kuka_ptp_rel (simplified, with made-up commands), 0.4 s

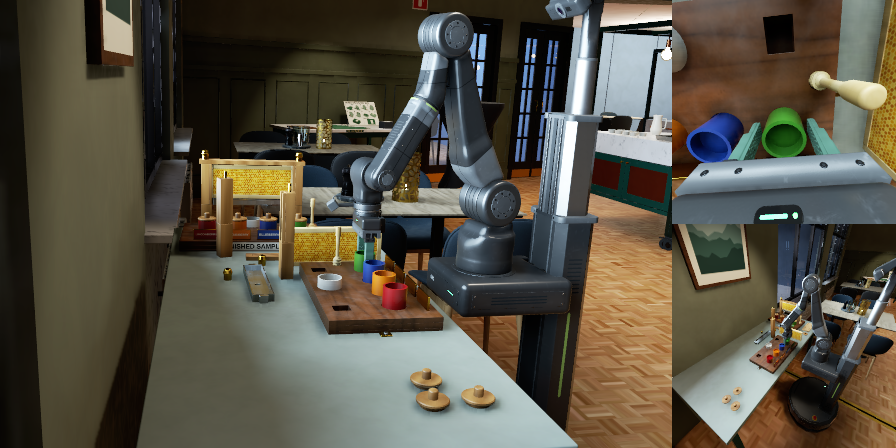R joints -11 30 118 0 32 12, 383 -2 51, -1 0 -100, -3 -100 0, 65. Torso joints 448. Base. Camera 820 1559 503, -22 -95 -22, -98 21 4

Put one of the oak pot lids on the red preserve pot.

PTP_REL {A1 0.07, A2 -4.18, A3 -0.87, A4 -0.03, A5 5.05, A6 -0.03}
